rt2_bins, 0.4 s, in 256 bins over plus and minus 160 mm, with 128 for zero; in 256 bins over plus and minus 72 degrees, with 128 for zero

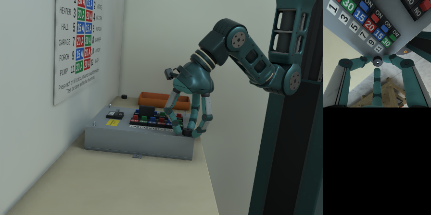R 376 -32 78, 1 0 -100, -89 45 -1, 33, tips 0 -25 153, 21 12 153, -21 12 152. Base. Camera 901 513 300, -61 -76 -23, -79 60 10

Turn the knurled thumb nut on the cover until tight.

0 128 127 128 128 128 128 198 128 128 128 128 128 128 128 128 128 128 128 128
